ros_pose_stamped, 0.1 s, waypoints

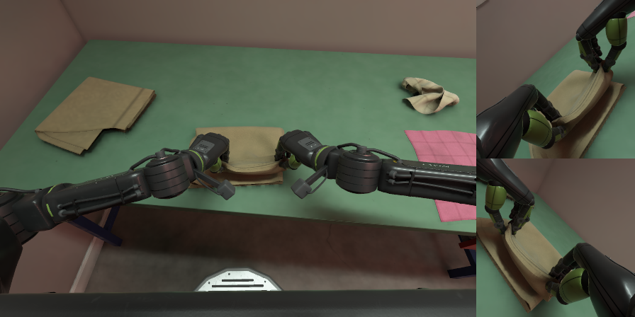R 420 -115 895, 23 20 -95, 84 44 30, 1, tips 17 34 124, 21 50 125, 4 49 126, -13 47 122, -28 49 109. L 418 33 891, 23 -16 -96, -88 40 -28, 5, tips 16 -29 124, 19 -49 125, 5 -48 126, -13 -47 122, -28 -49 109. Base. Head -1 57. Camera 93 -1 1399, 55 0 -84, -1 -100 0
right_pose: {position: {x: 0.4199, y: -0.1152, z: 0.8953}, orientation: {x: 0.507, y: 0.848, z: 0.147, w: 0.049}}
right_gripper: {position: 0.0007}
right_thumb: {thumb_x: 0.0170, thumb_y: 0.0338, thumb_z: 0.1241}
right_index: {index_x: 0.0207, index_y: 0.0497, index_z: 0.1254}
right_middle: {middle_x: 0.0037, middle_y: 0.0493, middle_z: 0.1256}
right_ring: {ring_x: -0.0129, ring_y: 0.0470, ring_z: 0.1218}
right_little: {little_x: -0.0278, little_y: 0.0489, little_z: 0.1093}
left_pose: {position: {x: 0.4176, y: 0.0329, z: 0.8906}, orientation: {x: -0.533, y: 0.834, z: -0.133, w: 0.054}}
left_gripper: {position: 0.0048}
left_thumb: {thumb_x: 0.0160, thumb_y: -0.0286, thumb_z: 0.1244}
left_index: {index_x: 0.0188, index_y: -0.0485, index_z: 0.1249}
left_middle: {middle_x: 0.0046, middle_y: -0.0482, middle_z: 0.1261}
left_ring: {ring_x: -0.0129, ring_y: -0.0469, ring_z: 0.1221}
left_little: {little_x: -0.0280, little_y: -0.0492, little_z: 0.1092}
base: {forward: 0.0000, left: 0.0000, turn_left: 0.000}
head: {pan: -0.009, tilt: 0.989}

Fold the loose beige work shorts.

right_pose: {position: {x: 0.3965, y: -0.1136, z: 0.8721}, orientation: {x: 0.520, y: 0.844, z: 0.124, w: 0.036}}
right_gripper: {position: 0.0014}
right_thumb: {thumb_x: 0.0166, thumb_y: 0.0513, thumb_z: 0.1179}
right_index: {index_x: 0.0196, index_y: 0.0374, index_z: 0.1200}
right_middle: {middle_x: 0.0040, middle_y: 0.0450, middle_z: 0.1233}
right_ring: {ring_x: -0.0129, ring_y: 0.0469, ring_z: 0.1217}
right_little: {little_x: -0.0278, little_y: 0.0494, little_z: 0.1093}
left_pose: {position: {x: 0.3944, y: 0.0343, z: 0.8669}, orientation: {x: -0.547, y: 0.829, z: -0.108, w: 0.042}}
left_gripper: {position: 0.0000}
left_thumb: {thumb_x: 0.0172, thumb_y: -0.0464, thumb_z: 0.1193}
left_index: {index_x: 0.0193, index_y: -0.0372, index_z: 0.1203}
left_middle: {middle_x: 0.0049, middle_y: -0.0421, middle_z: 0.1228}
left_ring: {ring_x: -0.0129, ring_y: -0.0476, ring_z: 0.1220}
left_little: {little_x: -0.0279, little_y: -0.0497, little_z: 0.1092}
base: {forward: -0.0001, left: 0.0003, turn_left: 0.000}
head: {pan: 0.005, tilt: 0.977}
